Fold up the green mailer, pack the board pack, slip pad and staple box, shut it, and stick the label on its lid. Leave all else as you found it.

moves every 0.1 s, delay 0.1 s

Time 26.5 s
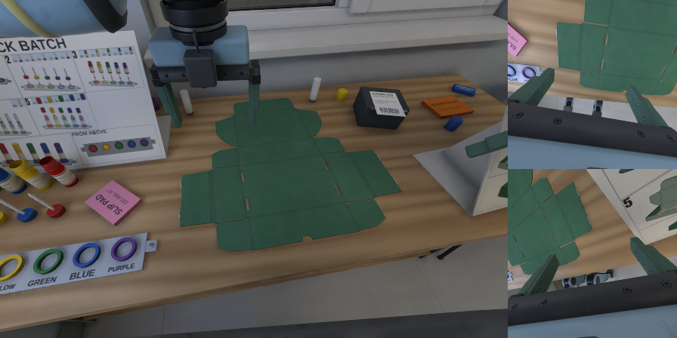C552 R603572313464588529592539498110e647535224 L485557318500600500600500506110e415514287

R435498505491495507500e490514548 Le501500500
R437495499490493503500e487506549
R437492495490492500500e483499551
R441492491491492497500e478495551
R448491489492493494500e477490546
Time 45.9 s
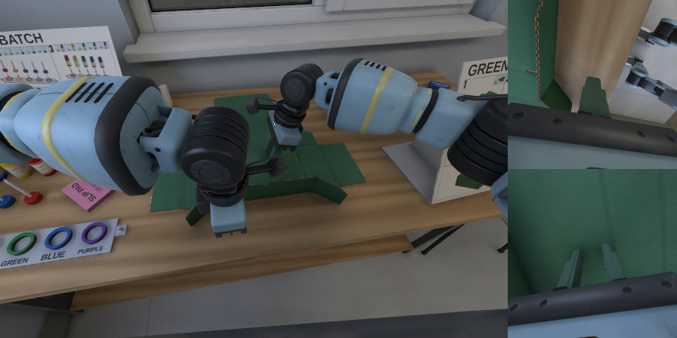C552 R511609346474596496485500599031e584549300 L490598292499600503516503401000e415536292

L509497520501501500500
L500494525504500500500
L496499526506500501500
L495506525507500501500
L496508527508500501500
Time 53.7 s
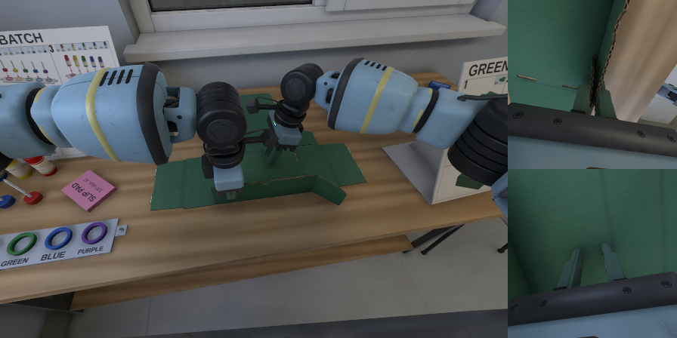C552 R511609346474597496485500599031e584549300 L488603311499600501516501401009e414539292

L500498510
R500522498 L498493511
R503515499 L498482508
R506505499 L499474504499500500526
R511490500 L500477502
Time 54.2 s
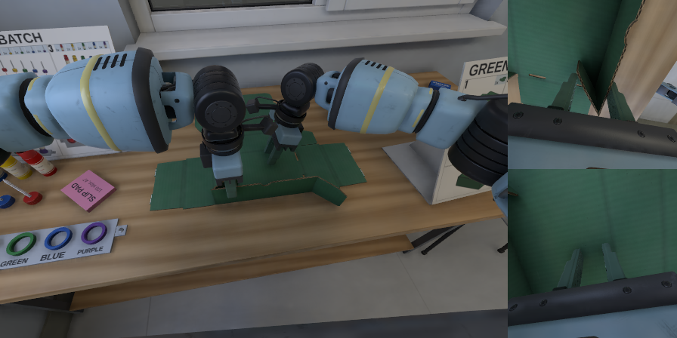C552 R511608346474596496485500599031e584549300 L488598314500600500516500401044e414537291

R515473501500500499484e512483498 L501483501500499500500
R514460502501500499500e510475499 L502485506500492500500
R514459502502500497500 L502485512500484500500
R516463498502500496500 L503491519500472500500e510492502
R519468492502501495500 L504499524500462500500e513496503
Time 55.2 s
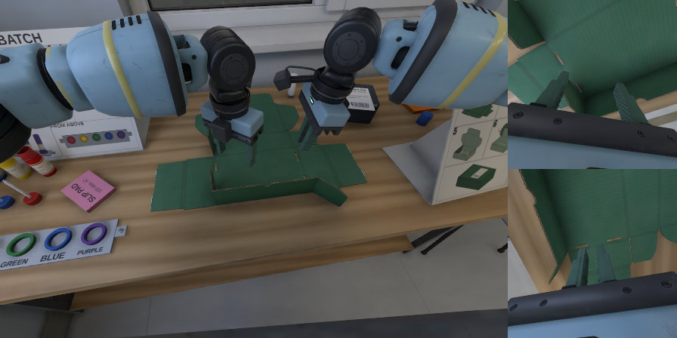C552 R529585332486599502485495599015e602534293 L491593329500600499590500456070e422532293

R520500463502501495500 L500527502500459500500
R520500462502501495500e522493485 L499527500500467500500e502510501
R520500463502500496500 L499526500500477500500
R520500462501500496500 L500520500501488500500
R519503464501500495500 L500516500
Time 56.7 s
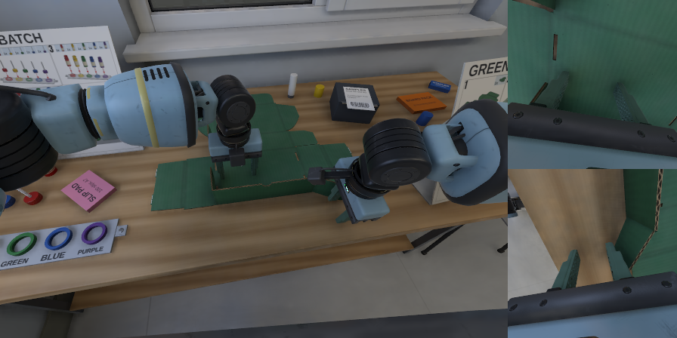C552 R547607307498599514486486598048e621541280 L491610331500600501599500515070e424542294

R498499525
R491496524
R484493522498500499500
R479491519495500499500e476491520
R475490514492500499500
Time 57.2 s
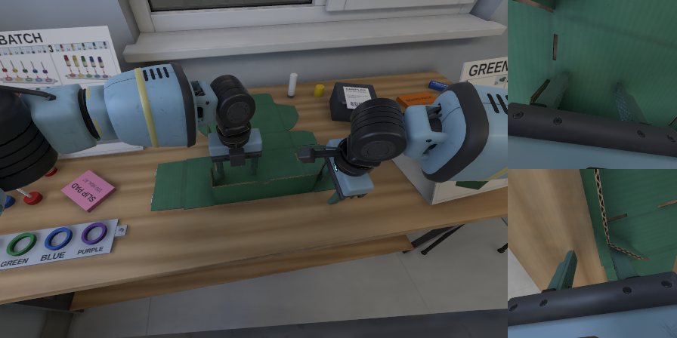C552 R543605318498599514486485598050e617541283 L491610331500600501599500515070e424542294

R473492509491500499496
R472495503492500499500
R472498498493500499481
R477500493
R482501491499500500468
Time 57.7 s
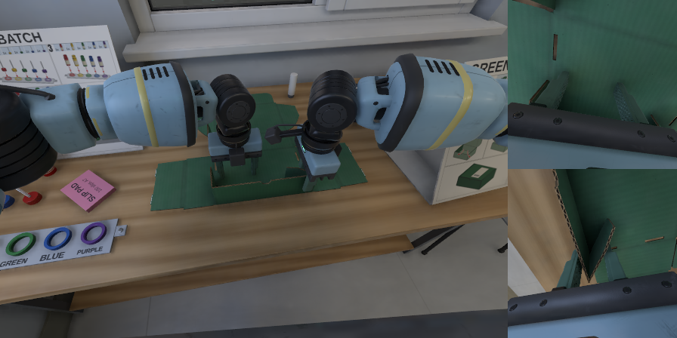C552 R529601320500600500486500599030e602539293 L491610331500600500599500515070e424542294

R491500493
R497500496
R499500497
hold
hold
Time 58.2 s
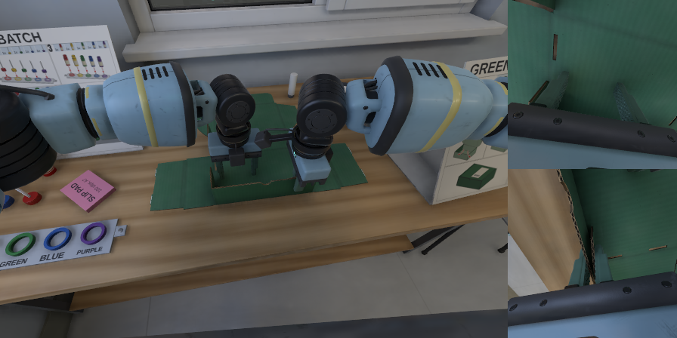C552 R526601318500600501487499599009e598539295 L491610330500600500599500514070e424542293

hold
R499500502498499500516 L500514500
R498500505498499500535 L500516500
R499497509 L500517500
R500493511
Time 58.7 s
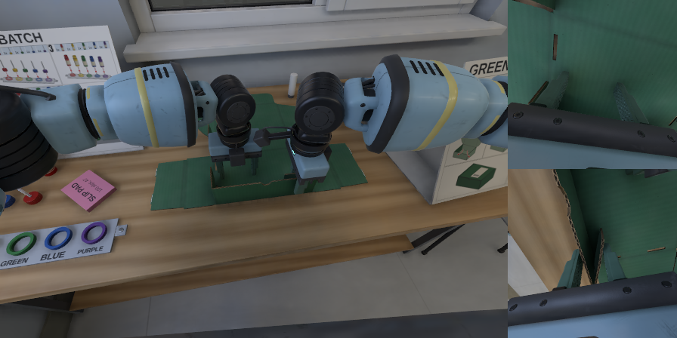C552 R525601319500600500486500599038e598539296 L491610331500600501599500514070e424542294

R500482508
R500474504e498484500
R500473503e500483499
R501477505500501500500e500486499
R508483515500510500500
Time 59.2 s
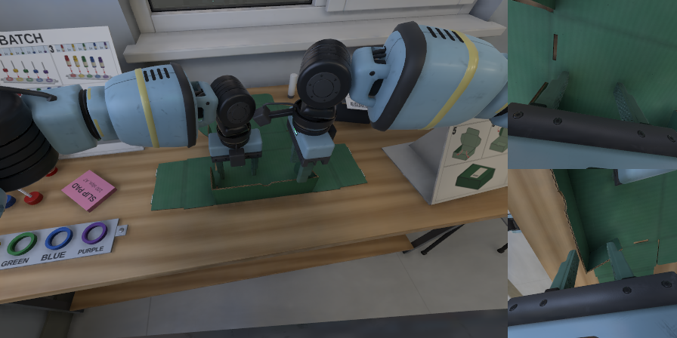C552 R525590322500600500486500599044e597534296 L491610331500600501599500514070e424542294

R516487527500520500460
R520495535499529500460
R522502538499533500460
R523506539500535500500e500499500
R523506540500535499500
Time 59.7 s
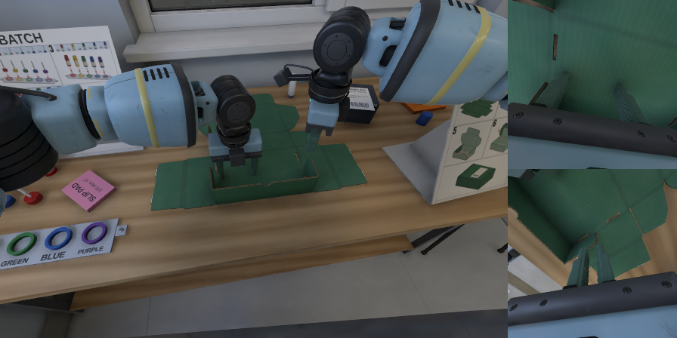C552 R534586336500600500531501595005e598532295 L491610331500600501599500514070e424542294

R522505539500535499500
R522506539501535500500
R522507539501535500500
R521509538500534500500
R519516535500534500500e484506506
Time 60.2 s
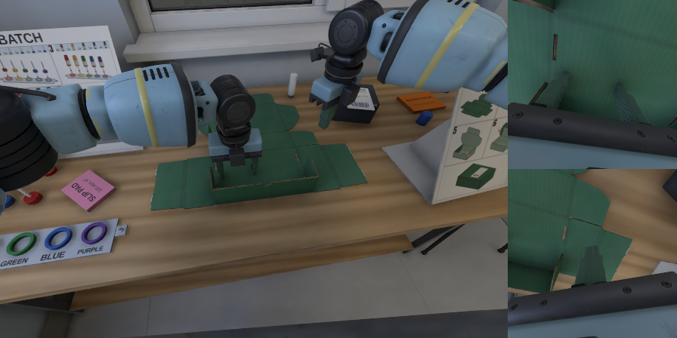C552 R546588356500600500583500556000e595533297 L491610331500600501599500514070e424542294

R516526529501533499500
R510536518501525499500
R503541508500515500500
R501536504
R499527502
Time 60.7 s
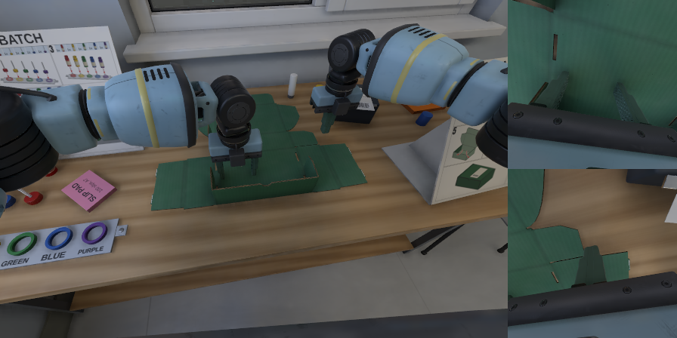C552 R552604366500600499599500514000e588541299 L491610331500600501599500514070e424542294

R499517501501500500500
R500511502
R501508502
R500507502
R500508502
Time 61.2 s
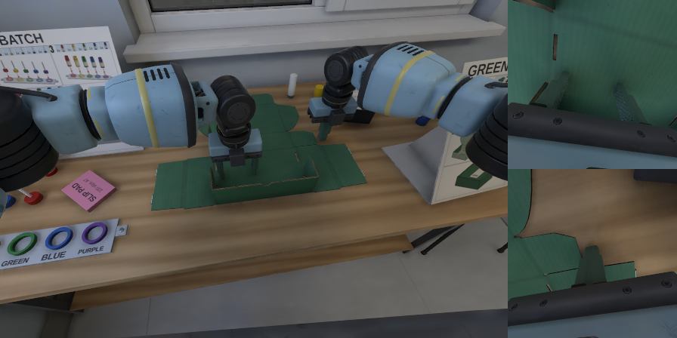C552 R552610366500600501599500514000e587545300 L491611331500600501599500514070e424542294

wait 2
R494506501
R488504501499501500500
R487499501e493495502
R492493501
R494487501
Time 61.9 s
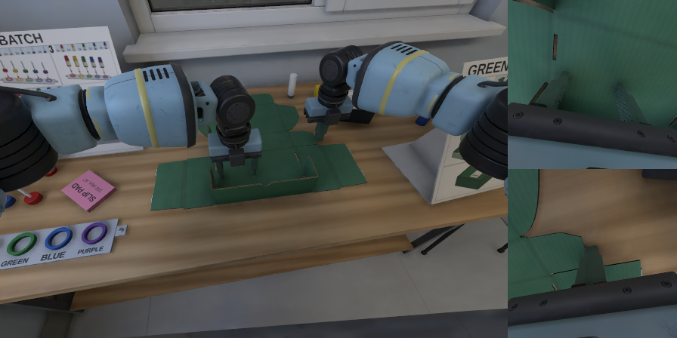C552 R549610366501600500599499513000e585545300 L491610331500600501599500514070e424542294

R492484501
R489483501
R486482500
R483483500 L500517500499500500500
R481485499
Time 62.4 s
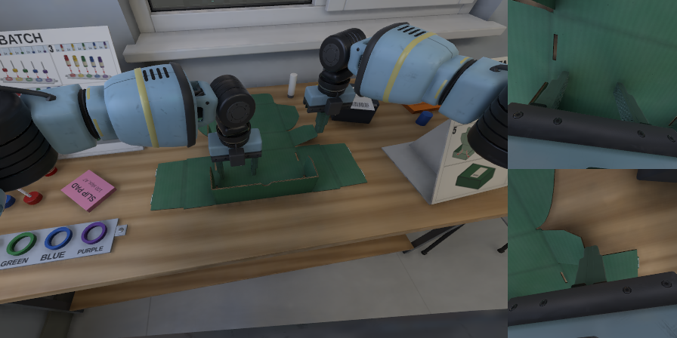C552 R548602366501600500599499512000e585540300 L491610331500600501599500515070e424542294

R481489499500499504500
R480493500500499506500
R478500499499500507500
R476506499498500508500
R474508498498500508500e493505501
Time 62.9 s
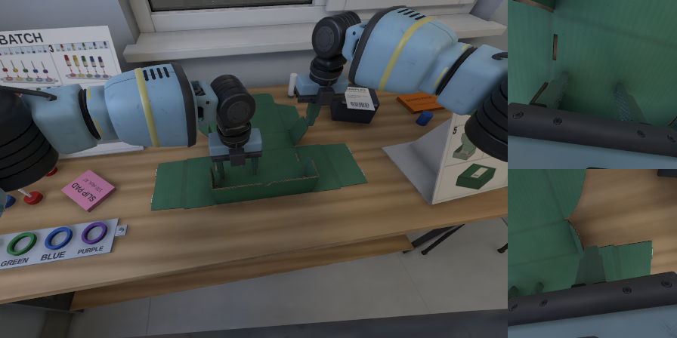C552 R538594365494600500599506513000e582538301 L491610331500600500599500515070e424542294

R473508498499500509500e495505501
R471511498499500511500e495509501
R471519498498500511500
R476525498499500507500
R483527499499500503500
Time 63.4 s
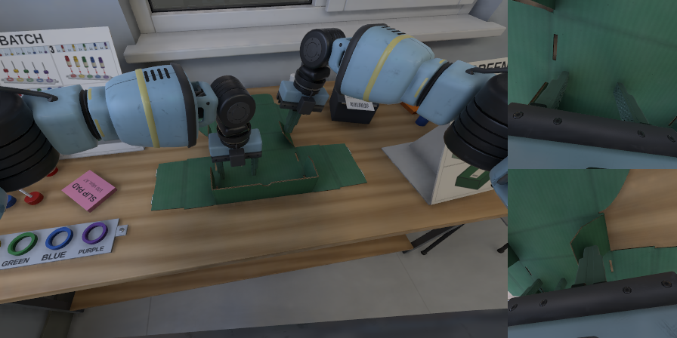C552 R523600363477597497596523513000e578543302 L491611331500600500599500515070e424542294

R490521500
R495515501
R499508501
hold
R499499501
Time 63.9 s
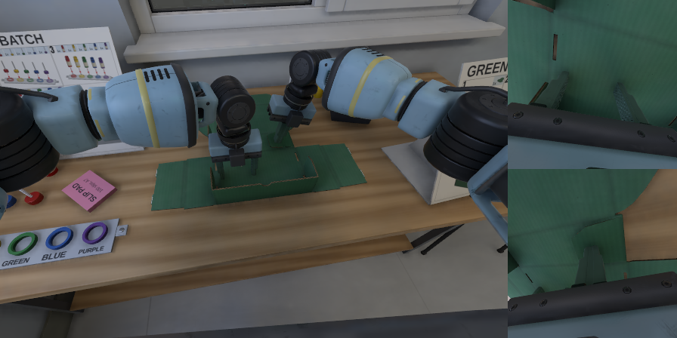C552 R518608362474597497596526512000e575548302 L491611331500600501599500515070e424542294

R499489501500500500532
R500474502499500498500
R503464502498500496500
R505460503498499493500e488473503
R510464505497499491500e485474501
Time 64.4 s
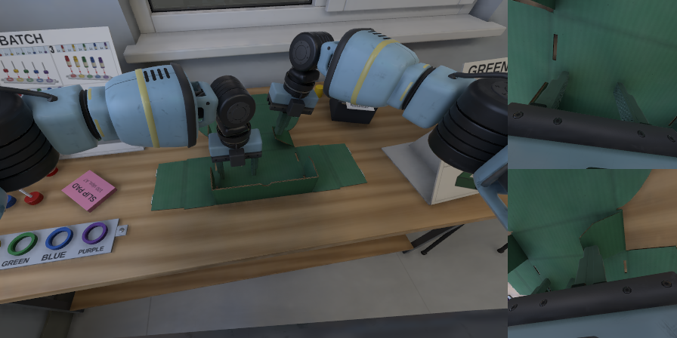C552 R518598362477597496597523512000e575543302 L491611331500600500599500515070e424542294

R521481509497500490500e485484502
R529503512496500490500e484497501
R524523511496499490500
R512535508497499490500
R504536505498499493500
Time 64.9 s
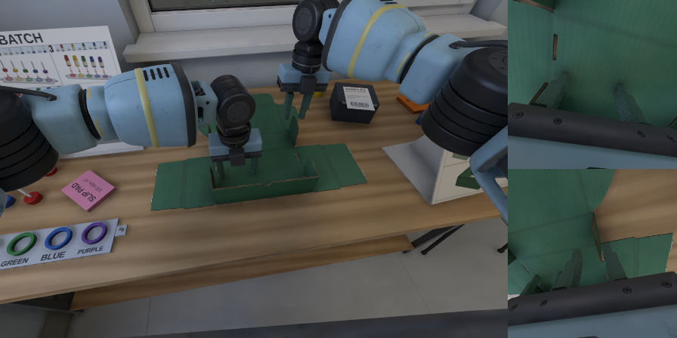C552 R528591365494599490599507513032e566537303 L491610331500600500599500515070e424542294

R501526504499500496500
R501514503
R500506502
hold
R500502502500500500468
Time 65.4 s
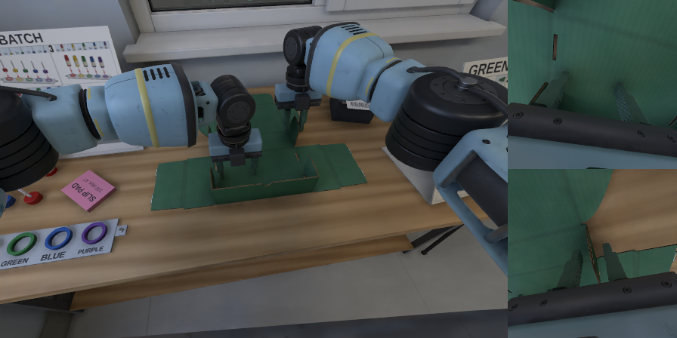C552 R529602366501599488599500513032e558543303 L491610331500600500599500515070e424542294

hold
hold
hold
hold
hold
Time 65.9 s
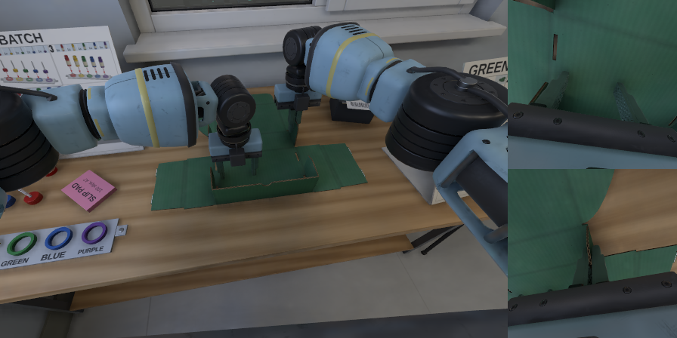C552 R529602366501599488599500513002e558543303 L491610331500600500599500515070e424542294

R502500500501500499500
R503498498504500500500
R503496494507500500500
R504494489508500501500
R503493485509500501500e542486495
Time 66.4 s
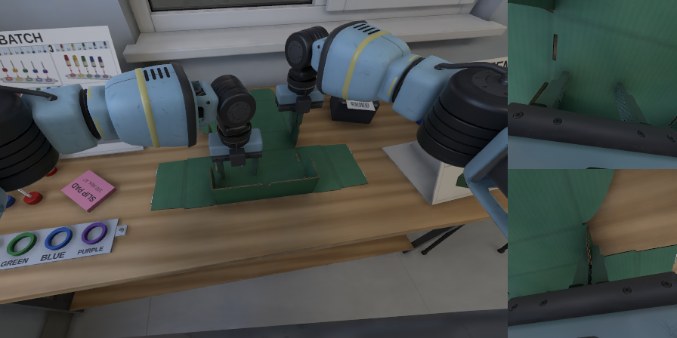C552 R530601365501600498599499512002e569541302 L491610331500600500599500514070e424542294

R502493482509499502500
R500495479509498502500
R498497477509496502500
R497500476509495502500
R496503476508495502500
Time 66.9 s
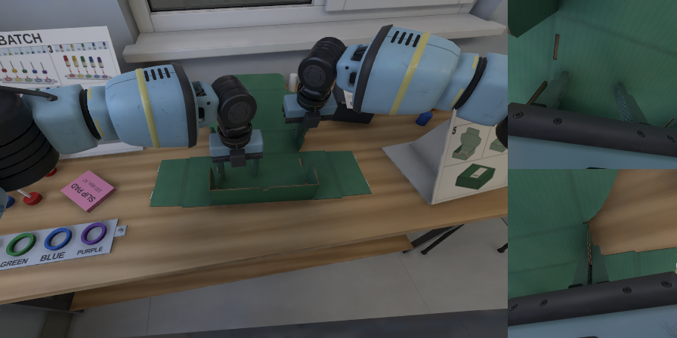C552 R532599358500598520600499509003e590536298 L491610330500600500599500512070e424542294

R496508475508496502500
R495513476508495502500
R495518478510495503500
R495521481513495503500e516511492
R495524484512495502500e511513494
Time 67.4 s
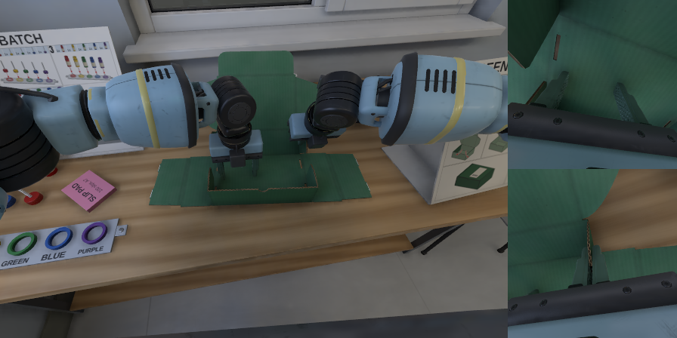C552 R533598351496586551600500508003e603537293 L491611330500600500599500513070e424542294

R494526487508495501500e505515497 L498515503500498500460
R494528490501495500500 L498506502500498500460
R494531493 L499493500500498500460
L500473498500499500460
L501454496500499499462e495473499
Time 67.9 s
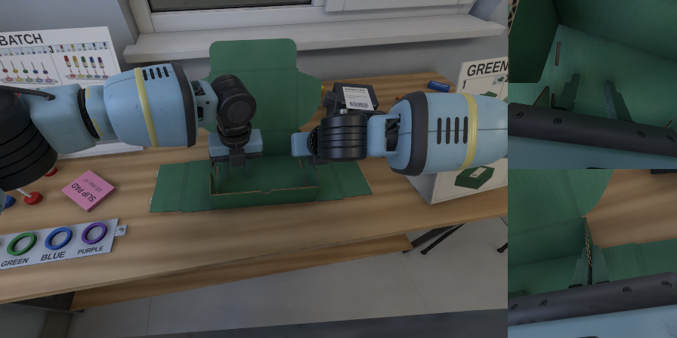C552 R533599348494575566599499510003e607540291 L491608330500600500599500514031e424542294

R496528498493497500500 L501452490e494471498
L501458482e493474497
L500474468
L499491457
L497508456
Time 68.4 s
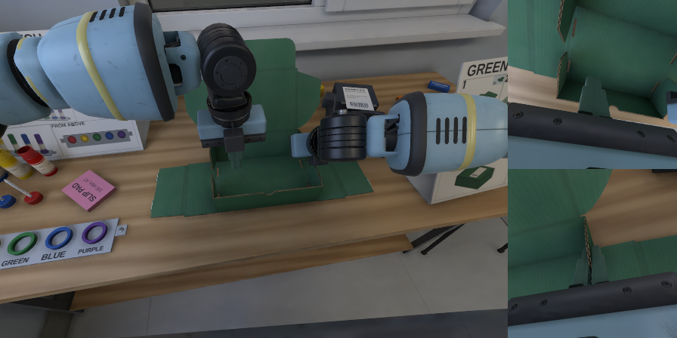C552 R533600348494575565599499510002e607540291 L491587318500600501599500515000e419529293

L496519463
L495526479499501501500e493508499
L496526496e497508500
L498518504499500500500
hold
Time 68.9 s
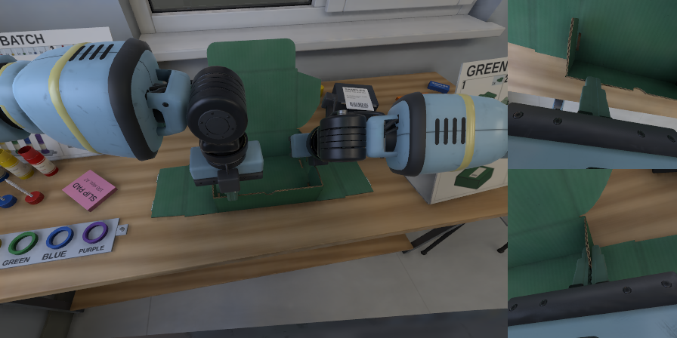C552 R533600348494575565599499510002e607540291 L490593304500600502599500514000e413531292

hold
R499516497495498500500
R501507496496499501500
R501504496496499500500
hold
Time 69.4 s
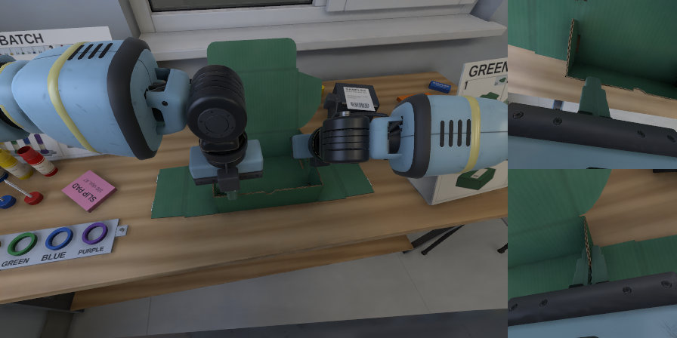C552 R533600347493575565599500511002e608540290 L490593304501600501599499514000e413531290

hold
L498518499
R499505497498499500505
R499505496496499499500
R500507495492500499500
R499508492488499498500
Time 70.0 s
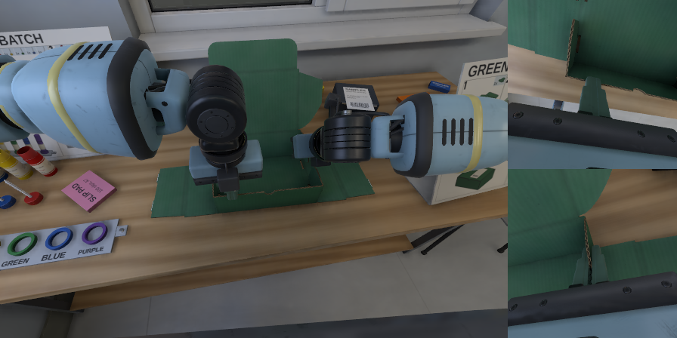C552 R534600347493576564599500511002e608540290 L490593305500600502599499514000e413531291

R500510490486499498500
R499512489486499498505
R499513489487498498500e495496503
R499513490
R499513490496499499500
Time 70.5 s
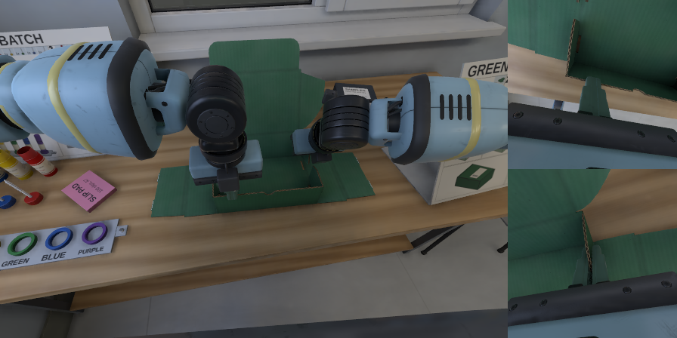C552 R534601345495585552600500510003e607538291 L490593305500600502599499514000e413531291

R499514491501499500500
R499513492504498500500
R499512493504498500500
R498512495502499501500
R498513496
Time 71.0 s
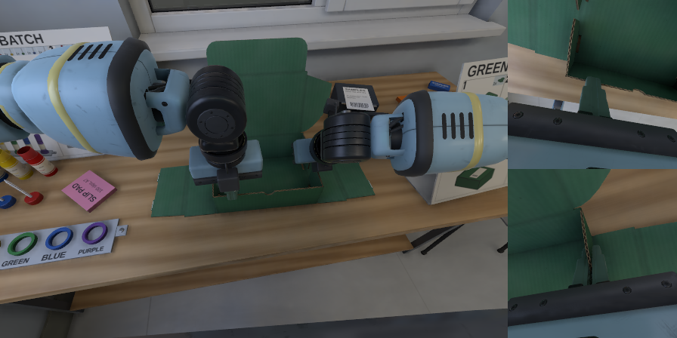C552 R534603342495582557599499510003e609540290 L489593305500600502599499514000e413531291

R498514497
hold
hold
hold
hold
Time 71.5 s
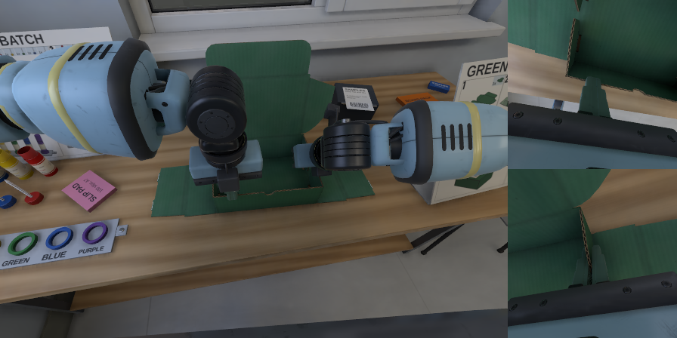C552 R534605342494580559600500510003e609541290 L490594305500600502599499514000e413531291

R498512499499498500500
R498513498501498500500
R498514497501499500500
R498514497500499500500
R498513497499498500500
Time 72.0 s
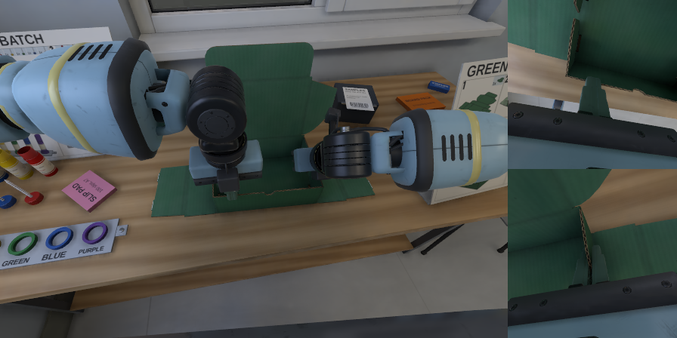C552 R534605341494577563600500510003e609543289 L489594305500600502599499514000e413531291

Re499500501
hold
hold
R499511499 L499512500
R500511499 L499506500
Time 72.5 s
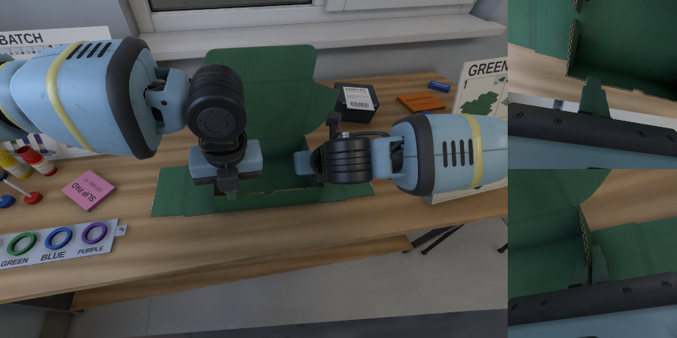C552 R535606340494576564599499510003e610542289 L490593304500600502599499514000e413531291

L499500500
L498494500
L492487503
L482485507
L467489511e473493489
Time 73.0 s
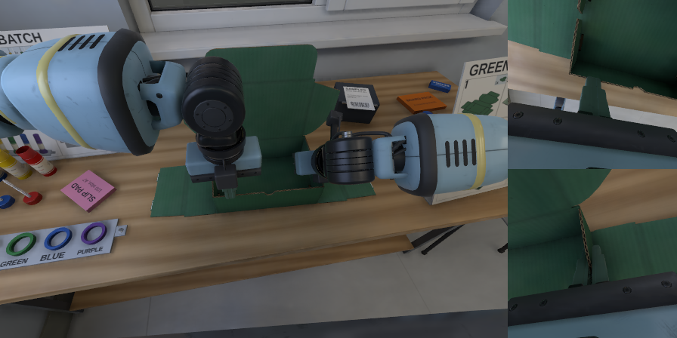C552 R535606340493577564599500511003e610542288 L488590304500600500599500514000e412529290

L454494514500501500500e463495483
L448500514
L448505515499501500500
L449512514499501500500
L449515515500501500500
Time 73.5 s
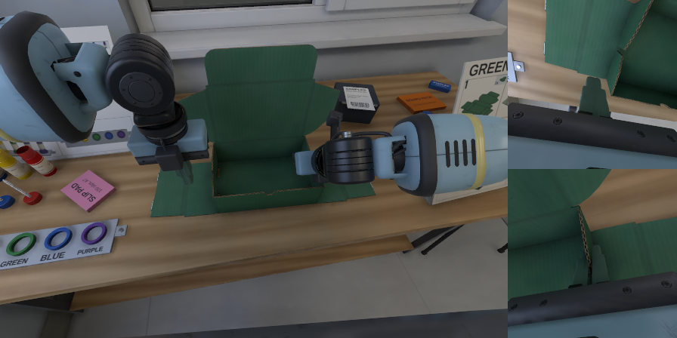C552 R535606340493577564599500511003e610542288 L465587311500600500599500513000e393529281

L449517514500501501500e471509478
L452519514500501501500e475508479
L460529512500501500500e482512484
L470538509
L483537505
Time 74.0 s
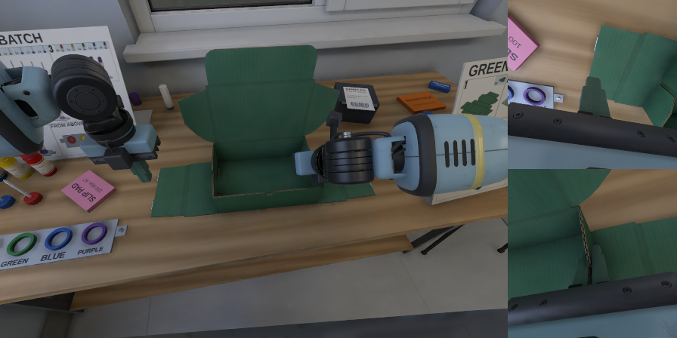C552 R535606340493577564599500511003e610542289 L440598318500600500599500511000e379535270

L494529502
L500518502
L501511501
L500507501
L500506501
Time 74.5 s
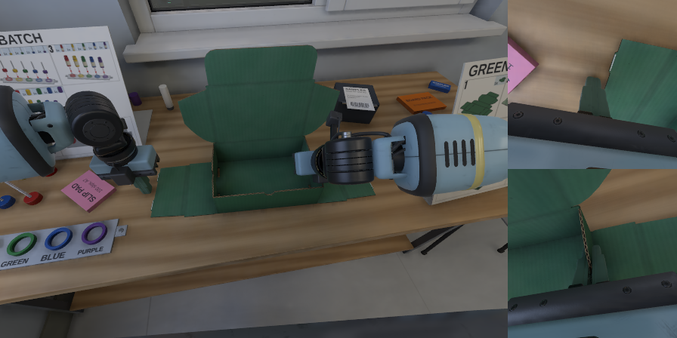C552 R535606340493577564599500511003e610542288 L435611319500600500599500511000e378541269

L500506501
hold
hold
R500511499495500499500 L507505502500501500500
R500511499492500499500 L514502503
L515498503
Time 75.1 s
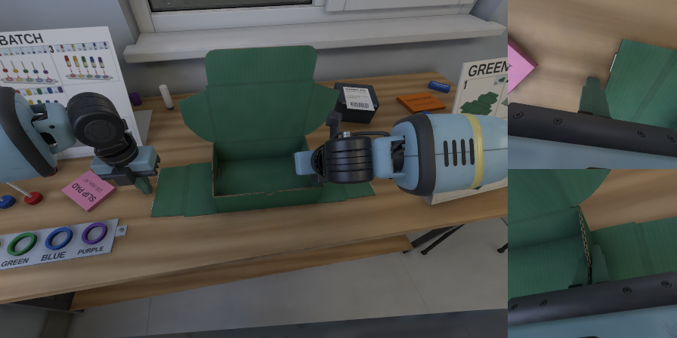C552 R535606340494577563599500511003e610542289 L436611319500600500599500511000e378542270

L508493502
L505487501500500498500e500493500
L507484502501500495500e498491498
L510483502501500492500
L513484502501500490500
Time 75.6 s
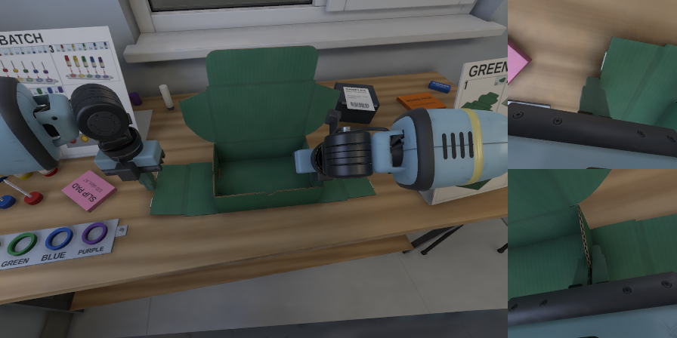C552 R535606340494580560599500510003e610542289 L440607319502600500599498510000e380539271

L517487503502501488500
L520491504502501486500
L524497503501501488500
L527503503500500492510
L525504503500501497509
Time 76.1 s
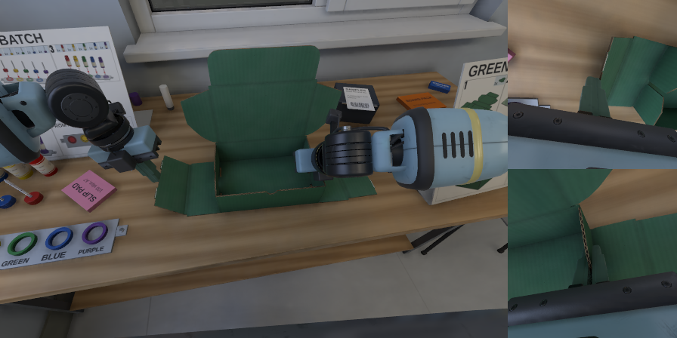C552 R536607340495580560600499509003e610542289 L446600321520598503597479510000e377540269

L519498503500500499528
L514492502500500498500
L511488502500500496538
L511488502501501492500
L513490502502500488529
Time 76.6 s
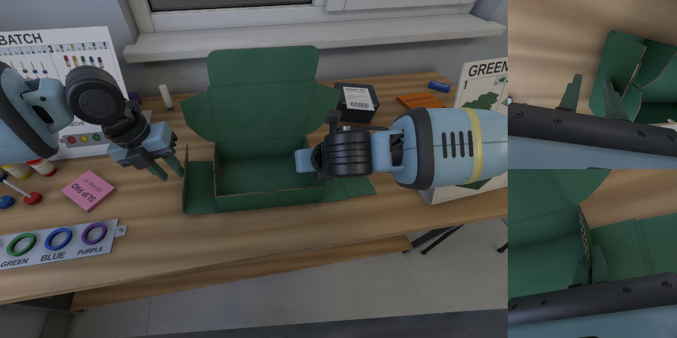C552 R535606340495580560600499510003e610542289 L455598321525597502596475510039e381540272

L516493502502500486500e494505494
L518497503501500485517e496507496
L522503504501500486500
L524506504501500487495
L524505504501500490500
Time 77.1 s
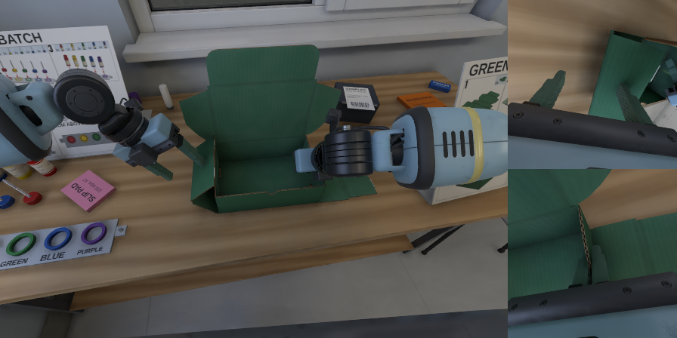C552 R535606340495580560600499510003e610541289 L464594322548588505587452509079e379543270

L522503503501500493495
L522500503500500498500
L522498503499500502495
L521497503499500505500
L517499503500500507495e519489516
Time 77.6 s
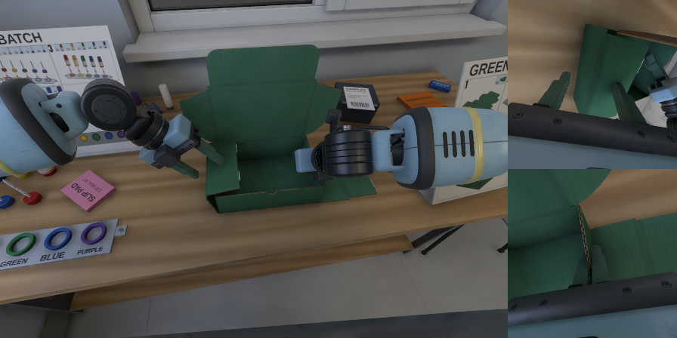C552 R535606340495580560600499510003e610541289 L477594323556583505582444508065e384547274

L512503503501499513500e523482518
L507507504503497520495
L503511504505497524500
L500514505506497523495
L498515506509497521500
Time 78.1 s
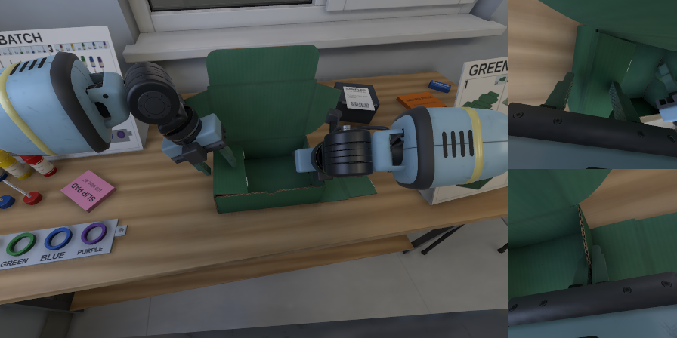C552 R535606340495580560600499510003e609541289 L482596324535593509593464509055e397538284

L496514507511498519495
L495512506513498517500
L493511507515499514495
L493509508517499509500e509495503
L493507508518499504495e500498500
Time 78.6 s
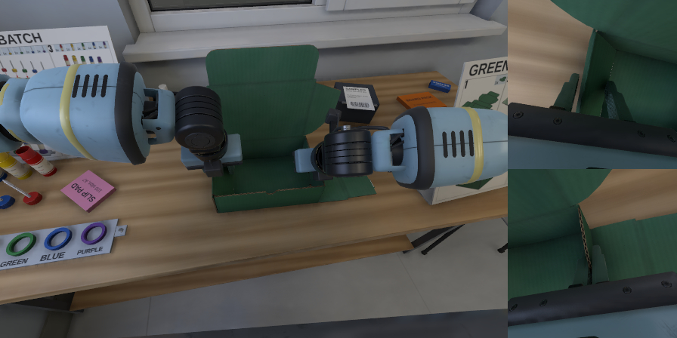C552 R535606340494580560599499510003e609541289 L480603327498595532599498510041e408533289

L493506507517500502500e497500499
L493507506515500502495
L495509505509500502500
L497511502503500501495
L497512501
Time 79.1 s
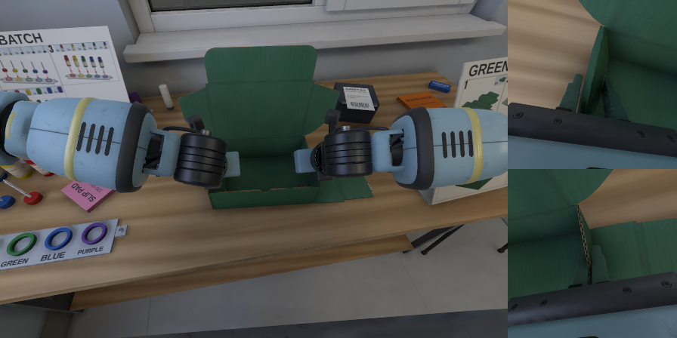C552 R535606340493580560599500511003e609542289 L478605330495582557600499510032e409534289

L497516501499500501495
L497519501
L497522501499500501495
L497524501
L498525501
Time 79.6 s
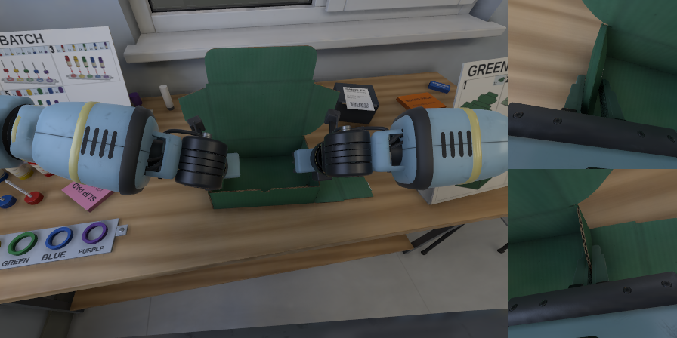C552 R535607340493580560599500511003e609542289 L478606331495582557600500510023e409535290

L498525501
L498525502501500500495
hold
L499524502503501501500
hold
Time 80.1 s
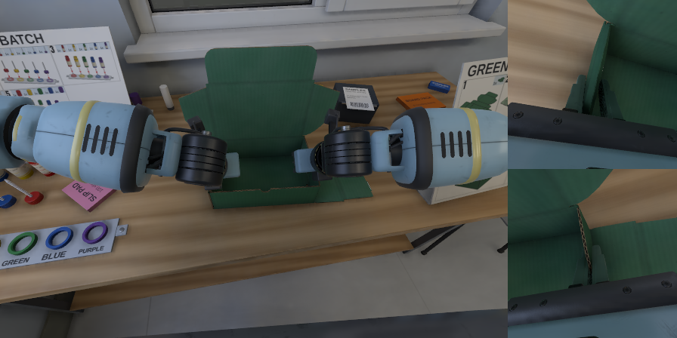C552 R535607341493580560599500511003e609542290 L478607331494583555599499511021e409535290

L499524502503501501495
L499522503503501501490
L498511507503503501490
L498500512503504501492e498495499
L498497513e498494499
